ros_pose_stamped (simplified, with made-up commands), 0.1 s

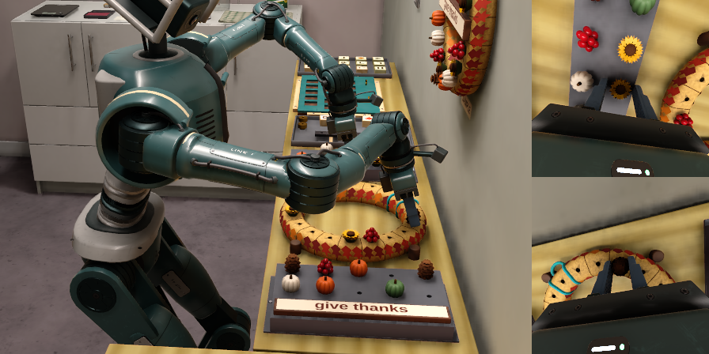R 558 -45 57, 31 1 -95, 1 -100 -1, 28. L 439 265 52, 21 0 -98, 1 -100 0, 45. Base. Camera 359 -1385 769, -7 90 -43, 100 8 0
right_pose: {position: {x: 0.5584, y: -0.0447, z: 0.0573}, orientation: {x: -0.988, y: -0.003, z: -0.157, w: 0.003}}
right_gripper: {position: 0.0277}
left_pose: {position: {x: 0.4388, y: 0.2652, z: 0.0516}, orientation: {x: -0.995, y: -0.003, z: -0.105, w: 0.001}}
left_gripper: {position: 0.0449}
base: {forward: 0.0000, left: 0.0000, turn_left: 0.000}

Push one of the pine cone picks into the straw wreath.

right_pose: {position: {x: 0.5592, y: -0.0453, z: 0.0574}, orientation: {x: -0.988, y: -0.003, z: -0.155, w: 0.001}}
right_gripper: {position: 0.0457}
left_pose: {position: {x: 0.4388, y: 0.2652, z: 0.0506}, orientation: {x: -0.995, y: -0.003, z: -0.105, w: 0.001}}
left_gripper: {position: 0.0055}
base: {forward: -0.0002, left: 0.0000, turn_left: 0.000}
